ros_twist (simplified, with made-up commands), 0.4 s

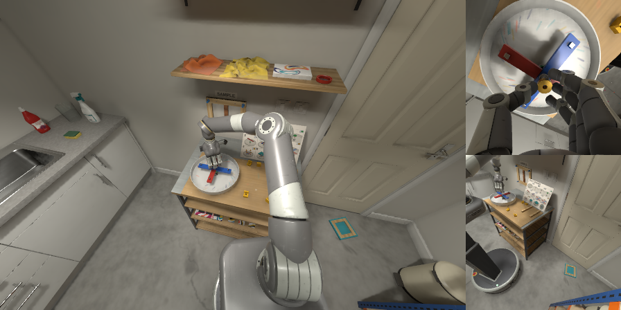R 665 216 986, -7 -2 -100, -97 -25 7, 26, tips 0 -23 175, 30 17 176, 0 27 179, -30 16 176. Base. Camera 19 150 1760, 67 -6 -74, -9 -100 0

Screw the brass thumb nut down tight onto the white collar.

twist: {linear: {x: 0.000, y: -0.001, z: -0.012}, angular: {x: 0.02, y: -0.04, z: 0.00}}
gripper: {position: 0.011}
thumb: {thumb_x: 0.000, thumb_y: 0.000, thumb_z: 0.000}
index: {index_x: 0.000, index_y: 0.000, index_z: 0.000}
middle: {middle_x: 0.000, middle_y: 0.000, middle_z: 0.000}
ring: {ring_x: 0.000, ring_y: 0.000, ring_z: 0.000}
cmd_vel: {linear: {x: 0.000, y: 0.000}, angular: {z: 0.000}}
